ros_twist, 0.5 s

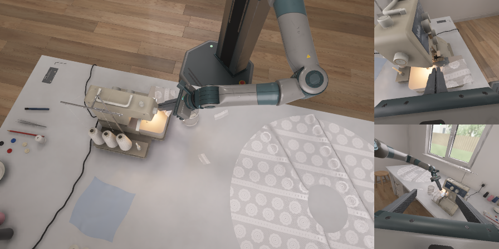R 509 -83 412, 12 93 -34, 99 -11 5, 128. L 636 347 127, 52 -53 -67, -72 -70 0, 2. Camera 795 777 1023, -22 -31 -92, -84 53 2

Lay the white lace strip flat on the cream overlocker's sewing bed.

right_twist: {linear: {x: 0.000, y: 0.000, z: 0.000}, angular: {x: 0.00, y: 0.00, z: 0.00}}
right_gripper: {position: 0.128}
left_twist: {linear: {x: 0.096, y: 0.064, z: -0.016}, angular: {x: 0.00, y: 0.00, z: -0.15}}
left_gripper: {position: 0.003}
